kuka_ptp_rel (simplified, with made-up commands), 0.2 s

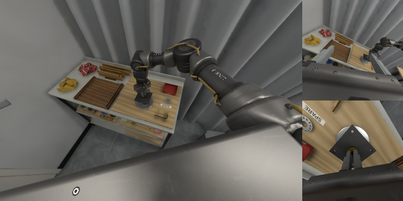R joints 86 2 -111 65 -70 5 129, 578 -63 114, 0 0 -100, -44 90 0, 8. L joints -22 58 69 140 -67 11 -71, 397 427 449, 83 -47 -30, -42 -88 21, 110. Torso joints 870. Head -13 56. Camera 119 -17 714, 54 -13 -83, -23 -97 0

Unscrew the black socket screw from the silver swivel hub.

R: PTP_REL {A1 1.88, A2 -0.57, A3 -4.42, A4 1.36, A5 3.54, A6 2.85, A7 -20.82}
R: GRIP(0.0)
L: PTP_REL {A1 0.00, A2 -0.02, A3 -0.03, A4 0.06, A5 0.01, A6 -0.04, A7 0.02}
